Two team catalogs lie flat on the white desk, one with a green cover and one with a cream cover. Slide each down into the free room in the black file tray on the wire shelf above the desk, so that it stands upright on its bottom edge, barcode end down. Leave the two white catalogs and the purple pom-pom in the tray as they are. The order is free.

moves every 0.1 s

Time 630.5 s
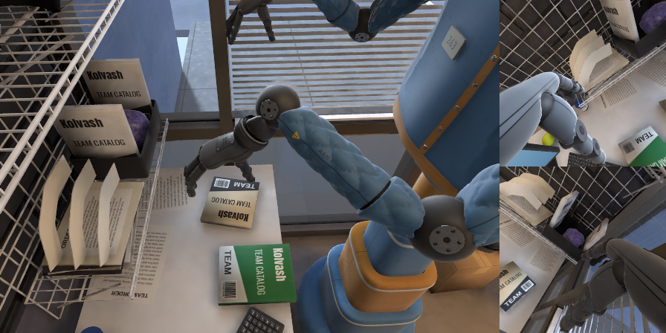C548 R502611472500600500400500495096t517487622i529606624m506607625r482607621e587608487 L487631357500600500600500505096t517513622i529394624m506393625r482393621e571603310

R501498499 L501499499
R490502492500499502500 L495494487503500500500
R472507480499498505500 L484486470508500501500
R460509472499498506500 L477481457511500501500
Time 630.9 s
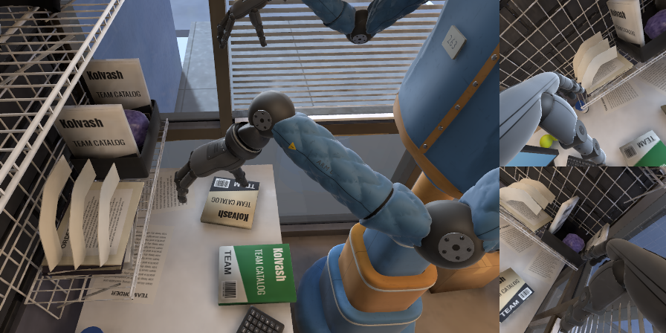C548 R496613469497600499400497494096t517487622i529606623m506607625r482607621e584608484 L484629351500600505600500505096t517513622i529394624m506393625r482393621e571602306

R457510469499497507500 L477480453511500501500
R457511469498497507500 L478480454511499502500
R459511470498497507500 L480480456511499503500
R460510471498497508500 L481479457511499503500
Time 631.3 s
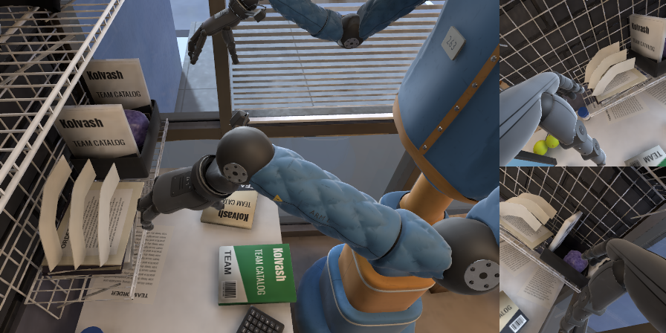C548 R474619454487599496402487489096t517487622i529606623m506607625r482607621e574607474 L472620330497597524600502506096t517513622i529394623m506393625r482393621e570597297

R460510470498497508500 L482479457511499503500
R460510468498497508500 L482481456512499503500
R461509466498497508500 L483481456512499503500
R472506474498498506500 L489485469508499502500
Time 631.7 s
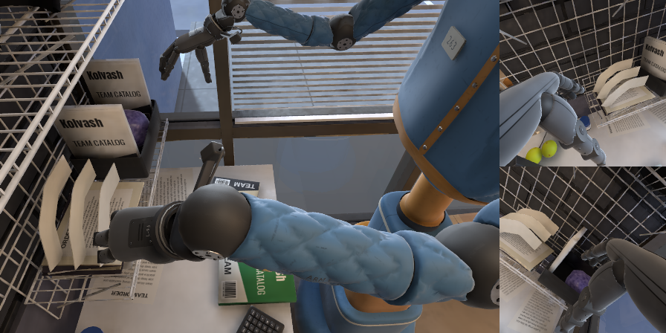C548 R456623440478597492404477485096t517487622i529606623m506607625r482607621e565602463 L463611311492591541600505508096t517513622i529394623m506393625r482393621e567590291

R489502489499499503500 L496492487
R500499499
hold
hold
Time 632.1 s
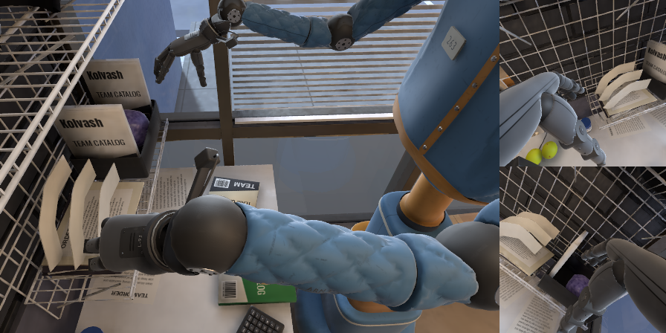C548 R455624438476597491404475485096t517487622i529606623m506607625r482607621e563601461 L463610310492591541600505508096t517513622i529394623m506393625r482393621e567588290

hold
L501499500
R501497500
L503498501
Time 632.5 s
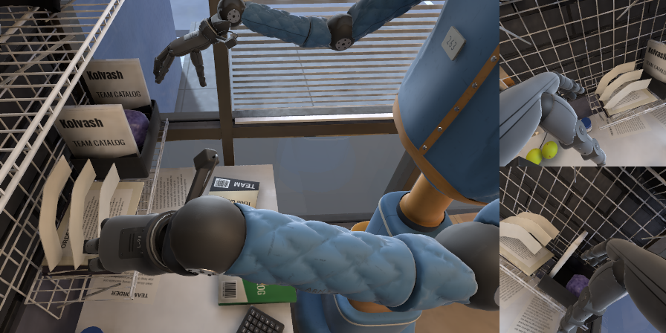C548 R454624438476597491404475485096t517487622i529606623m506607625r482607621e563601461 L463611310492591541600505508096t517513622i529394623m506393625r482393621e566588290

hold
hold
hold
R502499500
R502501500 L501501501
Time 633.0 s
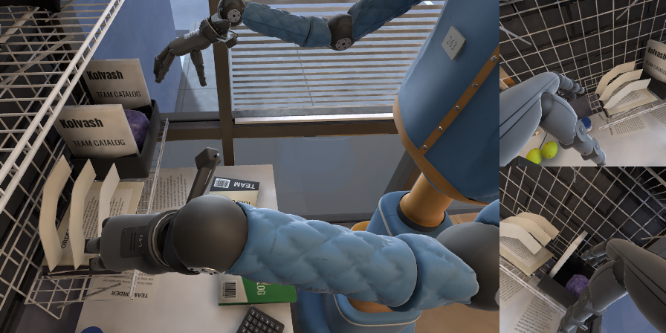C548 R454624438476597491404475485096t517487622i529606623m506607625r482607621e563601461 L463611310492591541600505508096t517513622i529394623m506393625r482393621e567588290

R502504500e498504498 L502503501e498503501
R502507500e498508498 L502507501e498508501
R502510500e498510499 L502510500e498511502
R501512501e498512499 L501512500e498513503
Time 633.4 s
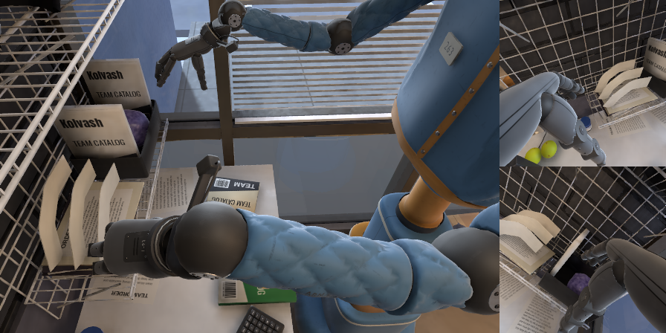C548 R455627438476597491404475485096t517487622i529606623m506607625r482607621e563605461 L463614310492591541600505508096t517513622i529394623m506393625r482393621e567592290

R501516501e497516499 L502516501e498517503
R501519500e498518499 L502519501e498520503
R502521500e498519500 L502521500e498520503
R502523501e499520499 L502524500e499521503
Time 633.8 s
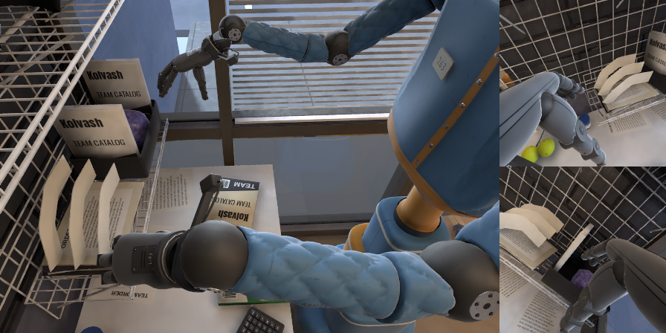C548 R455636438476597491404475485096t517487622i529606623m506607625r482607621e563614461 L463623310492591541600505508096t517513622i529394623m506393625r482393621e567601290

R502522500e499520499 L502523500e498520502
R501521500e498519499 L501520500e498519502
R501520501e498519499 L501519500e498519502
R502519501e498519499 L502519501e498520502
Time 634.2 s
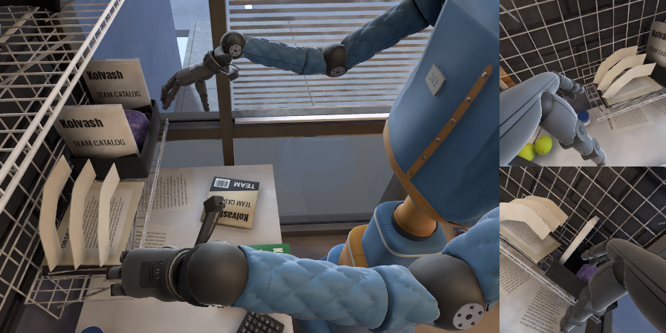C548 R454646438476597491404475485096t517487622i529606623m506607625r482607621e564623461 L463632310492591541600505508096t517513622i529394623m506393625r482393621e567610291

R502519500e498519499 L502519501e498520502
R501519500e498519499 L502519500e498519502
R501518500e498518500 L501518500e497519502
R502519500e498519500 L501519500e497519502
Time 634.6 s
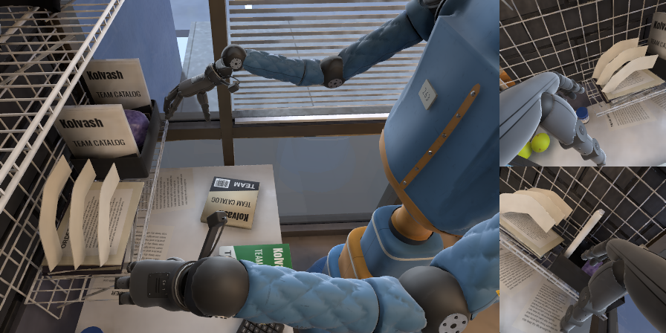C548 R454656438476597491404475485096t517487622i529606623m506607625r482607621e563632461 L463643310492591541600505508096t517513622i529394623m506393625r482393621e567620291

R502520500e498520499 L502520501e498520502
R501519501e498519499 L502519501e498520502
R501518500e497519499 L501517500e497519502
R501519500e498520499 L501519500e498520501
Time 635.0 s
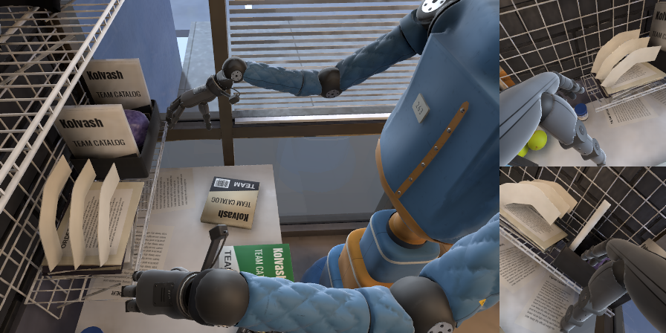C548 R454665438476597491404475485096t517487622i529606623m506607625r482607621e563642461 L463652310492591541600505508096t517513622i529394623m506393625r482393621e566629291

R502520500e498520499 L502520501e498521501
R502520500e498520500 L502520500e498520501
R502520501e498520500 L501519500e498520501
R501519501e498520499 L501519500e497520501
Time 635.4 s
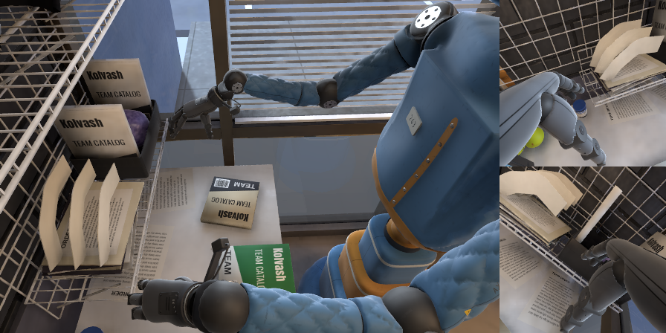C548 R455675438476597491404475485096t517487622i529606623m506607625r482607621e563652461 L463662310492591541600505508096t517513622i529394623m506393625r482393621e566639291

R501520500e497520499 L501519501e498521502
R501519500e497520500 L502519501e498521501
R501520500e498520500 L502520501e498521501
R501519500e498520500 L502519500e498520501
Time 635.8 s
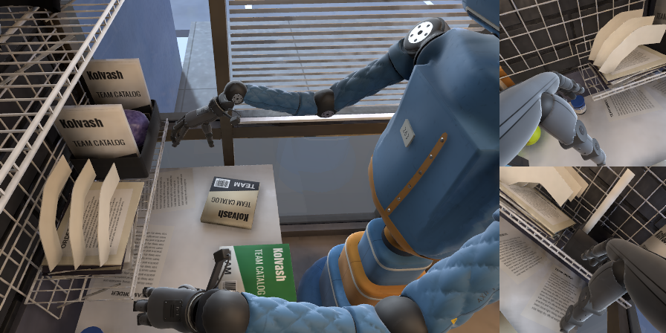C548 R454684438476597491404475485096t517487622i529606623m506607625r482607621e563661462 L463671310492591541600505508096t517513622i529394623m506393625r482393621e566649291

R502518500e498520500 L501518500e497520501
R502519501e498521500 L501519500e497520501
R501518501e497520499 L502518500e497521500
R501518501e497520500 L502519500e498521500
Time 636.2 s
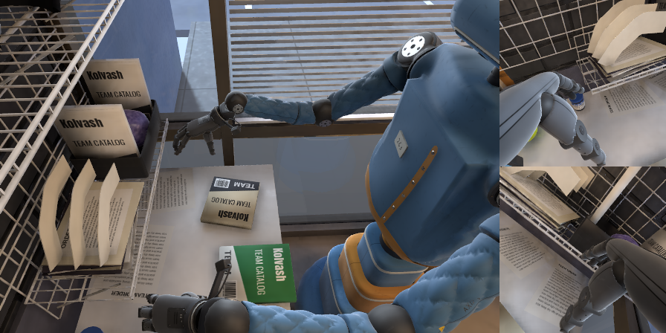C548 R455692438476597491404475485096t517487622i529606623m506607625r482607621e563671462 L463679310492591541600505508096t517513622i529394623m506393625r482393621e566659290

R501519500e497520500 L501519500e497521501
R502520500e498521500 L501519501e497521501
R502519500e497521500 L501519501e497521500
R501519501e497521500 L502519500e498522500
